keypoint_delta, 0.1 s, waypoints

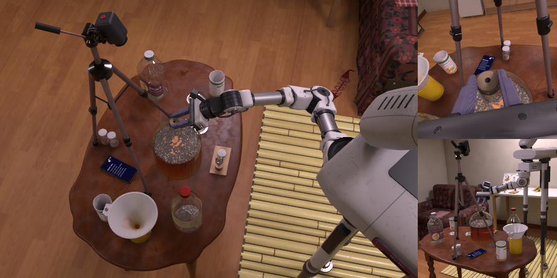R -114 1340 861, -85 53 -1, -3 -2 100, 33. Base. Camera 1639, 0 86 51, 100 0 0

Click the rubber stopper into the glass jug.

R496507500503504530504505468 B500500500
